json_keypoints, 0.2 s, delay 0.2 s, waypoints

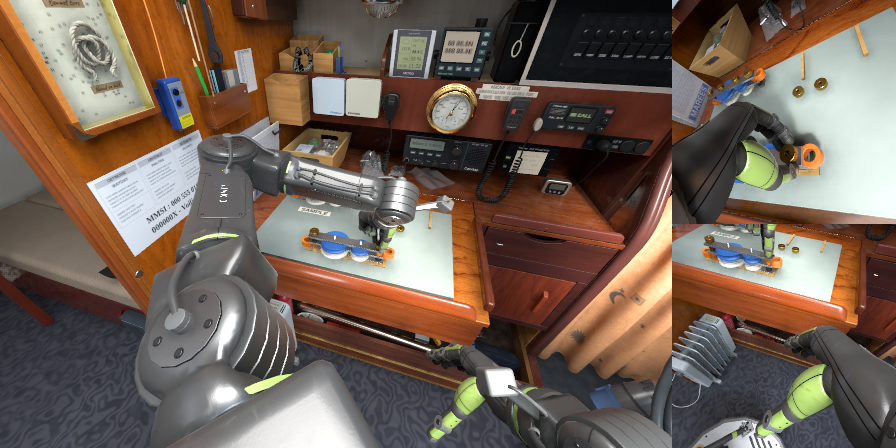R 282 141 63, -42 30 -86, 73 67 -12, 96, tips 15 -12 123, 21 106 124, 4 106 125, -13 107 122, -28 104 102. L 412 445 73, 1 0 -100, -41 -91 0, 21, tips 15 -29 125, 24 -66 126, 6 -65 126, -10 -40 66, -21 -39 60. Base. Head 59 38. Camera 65 77 527, 40 67 -62, 86 -51 0
{"right": {"points": [332.4, 104.8, 165.5, 239.7, 101.9, 69.8, 324.5, 179.8, 55.6], "thumb": [15.0, -12.0, 123.1], "index": [21.1, 105.7, 124.2], "middle": [4.0, 106.3, 125.3], "ring": [-12.5, 106.7, 121.6], "little": [-28.1, 104.4, 102.2]}, "left": {"points": [410.6, 444.8, 192.8, 403.3, 426.1, 72.7, 420.1, 463.4, 72.9], "thumb": [14.9, -29.3, 124.7], "index": [23.9, -65.5, 125.5], "middle": [5.9, -65.0, 126.0], "ring": [-9.8, -40.3, 66.3], "little": [-21.4, -39.3, 59.9]}, "base": [0.0, 0.0, 0.000], "head": [1.037, 0.672]}

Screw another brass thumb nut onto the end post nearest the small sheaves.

{"right": {"points": [332.0, 104.5, 166.1, 239.3, 102.5, 70.4, 324.8, 179.6, 56.3]}, "left": {"points": [411.9, 444.4, 192.8, 405.4, 435.5, 72.8, 418.0, 454.0, 72.8], "thumb": [16.0, -44.0, 120.2], "index": [22.8, -59.4, 123.6], "middle": [5.9, -57.8, 122.3], "ring": [-9.8, -40.4, 63.3], "little": [-20.9, -39.3, 56.8]}, "base": [0.1, -0.1, 0.000]}
